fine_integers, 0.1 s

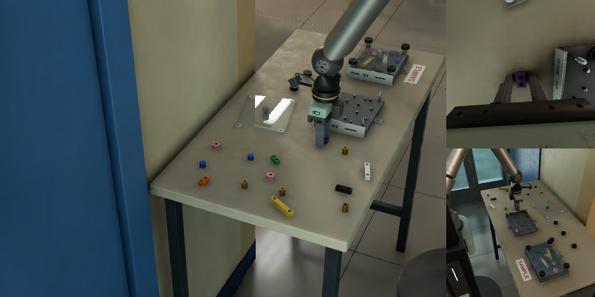R 199 -425 814, 0 0 -100, -100 4 0, 29. Camera 1689 48 1849, -73 -38 -57, -44 90 -3
19906,-42454,81408,21789,-22630,7,2853

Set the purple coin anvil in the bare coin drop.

19905,-42457,81393,21792,-22624,14,0
